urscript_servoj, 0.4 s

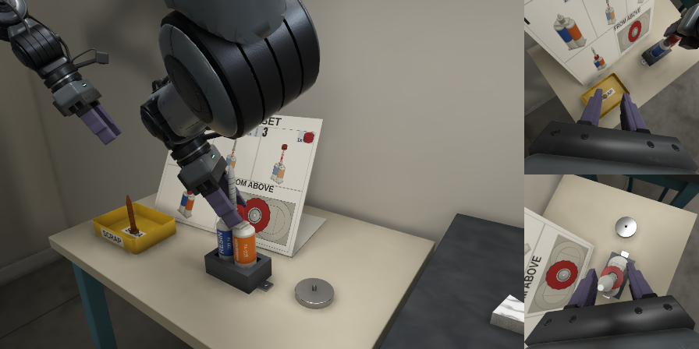R joints 26 -1 -72 67 -5 -95 -53, 413 13 938, 28 -42 -87, -83 -55 0, 52. L joints -14 73 -20 116 -38 -15 -125, 371 329 1051, 36 -35 -86, -70 -71 0, 34. Torso joints 677. Base. Camera -12 -398 1234, 73 59 -36, 62 -79 -4
servoj([0.4601, -0.0194, -1.2513, 1.1778, -0.0799, -1.6536, -0.9239]) # right
rq_move(114) # right
servoj([-0.2389, 1.2733, -0.3411, 2.0332, -0.6591, -0.2559, -2.1784]) # left
rq_move(163) # left
set_torso([0.677])
set_base([0.000, 0.000, 0.0000])

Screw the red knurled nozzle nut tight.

servoj([0.4612, -0.0025, -1.2629, 1.2328, -0.1011, -1.6696, -0.9399]) # right
